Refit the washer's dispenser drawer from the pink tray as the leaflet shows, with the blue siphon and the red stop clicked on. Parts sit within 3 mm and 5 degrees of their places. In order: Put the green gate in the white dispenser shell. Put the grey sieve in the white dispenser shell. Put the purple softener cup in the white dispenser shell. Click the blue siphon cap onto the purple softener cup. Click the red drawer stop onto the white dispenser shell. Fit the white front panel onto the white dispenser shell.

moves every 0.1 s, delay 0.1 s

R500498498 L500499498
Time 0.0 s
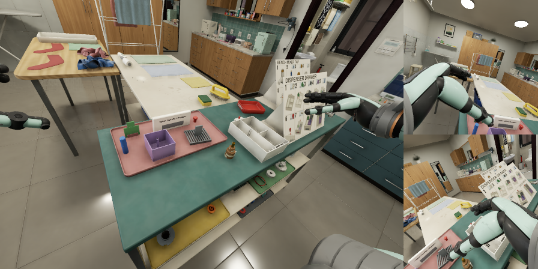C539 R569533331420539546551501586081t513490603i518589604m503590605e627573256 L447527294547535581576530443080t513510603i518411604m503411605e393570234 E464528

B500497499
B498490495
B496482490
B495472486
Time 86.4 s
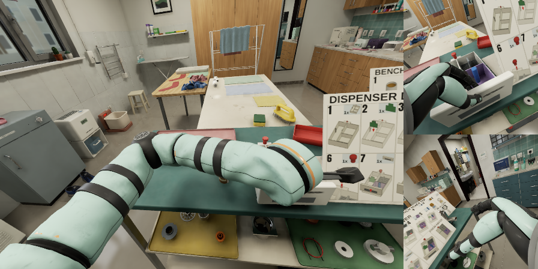C534 R623535217500539592600501499081t513490603i518589604m503590605e587575130 L549580309546589494491498400011t513474604i520450605m505449605e462554322 E525521

hold
L499499501
L500500504501502499500
L500501505502503499500
L499501504
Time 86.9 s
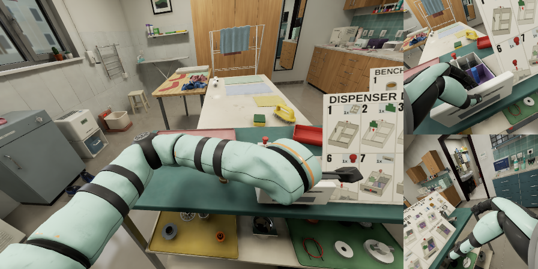C534 R623535217500539592600501499081t513490603i518589604m503590605e587575130 L549581310546589494490498401011t513474604i520450605m505449605e461555323 E525521

L499501502
L499502500
L499504499
L498506499
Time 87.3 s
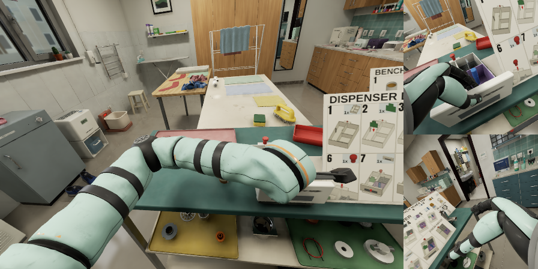C534 R623535217500539592600501499081t513490603i518589604m503590605e587575130 L550582311546589494488499401011t513474604i520450605m505449605e460558323 E525521

L498508500
L498509500
L499509499
L499507499
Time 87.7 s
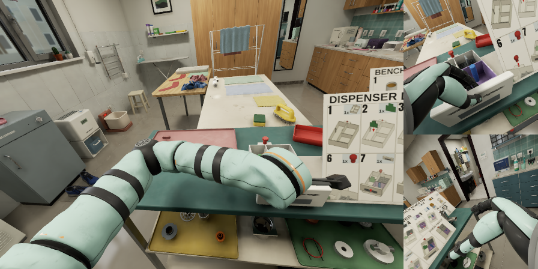C534 R623535217500539592600501499081t513490603i518589604m503590605e587575130 L549587312546589494488499401011t513474604i520450605m505449605e460561322 E525521

L499506499
L499504499
L498502499
hold
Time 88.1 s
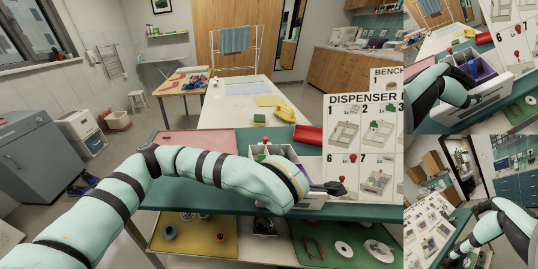C534 R623535217500539592600501499081t513490603i518589604m503590605e587575130 L550590311546589494488499401011t513474604i520450605m505449605e460563322 E525521

hold
Lt500491498i500505499m500504499
Lt500497499i500502499m500501499
Lt500501500i500499500m500499500
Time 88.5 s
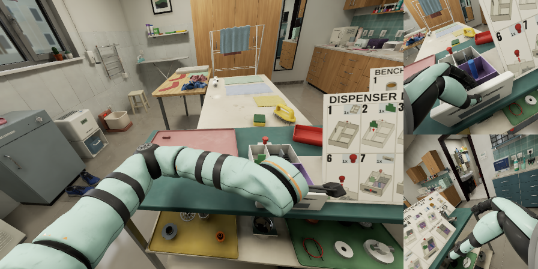C534 R623535217500539592600501499081t513490603i518589604m503590605e587575130 L549590311546589494488499401012t513474605i520450606m506449605e460563322 E525521

Lt500501500
Lt500502500i499498500m500498500
Lt500502500i500497500m500497500
Lt500504500i500496500m500495500
Lt500502500i500496500
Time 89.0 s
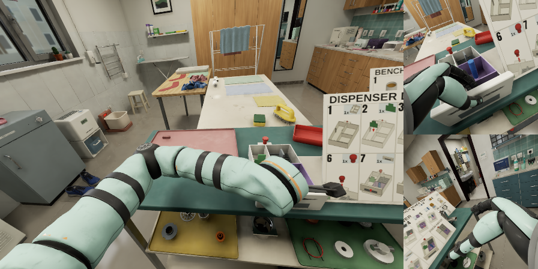C534 R623535217500539592600501499081t513490603i518589604m503590605e587575130 L549590311546589494488499401019t512477605i520446606m506445605e460563322 E525521

hold
hold
L499497499
L499490499
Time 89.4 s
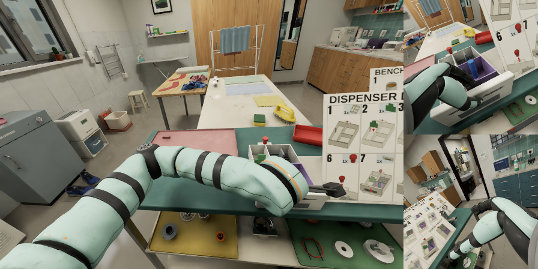C534 R623535217500539592600501499081t513490603i518589604m503590605e587575130 L549590311546589494488499401023t512478605i520443606m506443605e460563322 E525521

L498480498500502500500t500502500i500498500m500498500
L494469492500506500500t500507500i500492500m500492500
L488463485500510500500t500513500i500487500m500487500
L483464476500514500500t500517500i500484500m500484500
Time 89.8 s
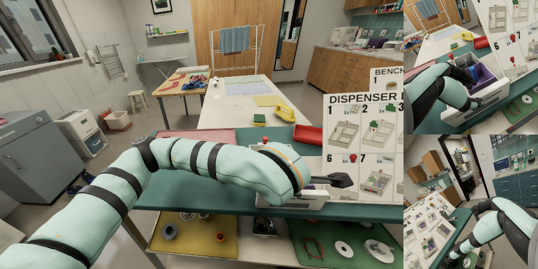C534 R623535217500539592600501499081t513490603i518589604m503590605e587575130 L547578308545589490480499402036t512485605i520436606m506436605e458555323 E525521

L479468470500516500500i500488500m500488500e486486503
L478472468500515500500e487487502
L480474470500513500500e490484501
L485479477499509500500e493486500
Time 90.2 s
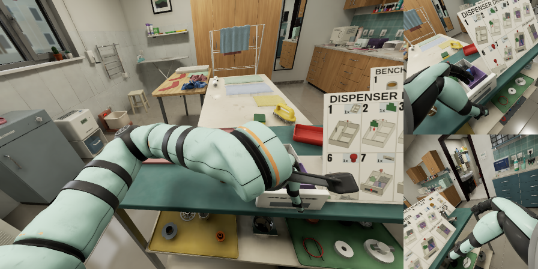C534 R623534217500539592600501499081t513490603i518589604m503590605e587575130 L538565294543588481459500409060t512497605i520424606m506424605e452547324 E525521

L490486486499505500500
L494493493
L497497498
hold
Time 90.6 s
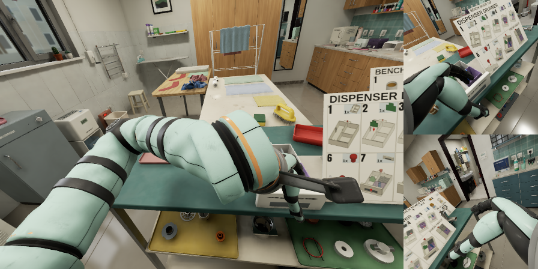C534 R623535217500539592600501499081t513490603i518589604m503590605e587575130 L536562291542588479455500411061t512498605i520424606m506424605e451545324 E525521

hold
hold
hold
hold
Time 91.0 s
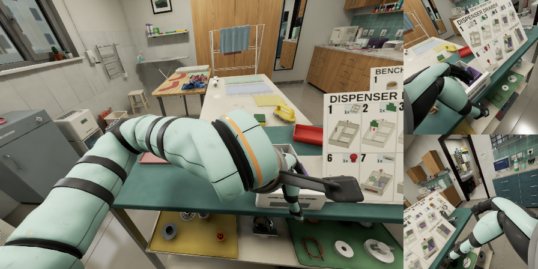C534 R623535217500539592600501499081t513490603i518589604m503590605e587575130 L536562291542588478455499411061t512498605i520424606m506424605e451544324 E525521

hold
hold
hold
hold
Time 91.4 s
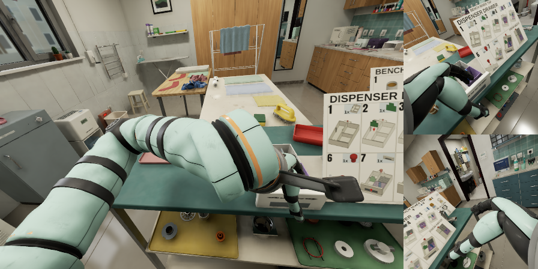C534 R623535217500539592600501499081t513490603i518589604m503590605e587575130 L536562291542588478455499411061t512498605i520424606m506424605e451544324 E525521

done
